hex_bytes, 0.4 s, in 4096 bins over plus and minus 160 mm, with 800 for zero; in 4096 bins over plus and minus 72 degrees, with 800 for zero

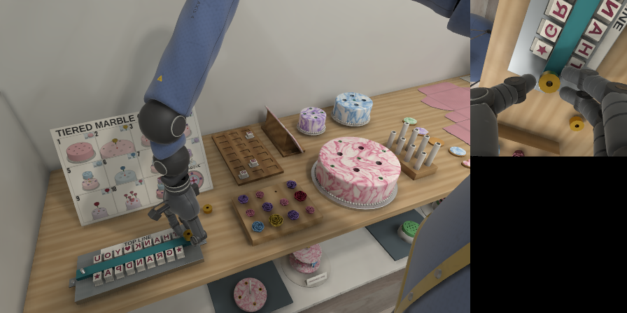R -149 656 476, 0 100 0, -66 0 75, 33, tips 0 -29 177, 15 27 178, -15 27 178. Camera 1563, -2 64 77, 100 3 0

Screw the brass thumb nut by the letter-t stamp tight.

8057F880380280281AE0E8008747FD80079F7FC8007AB801
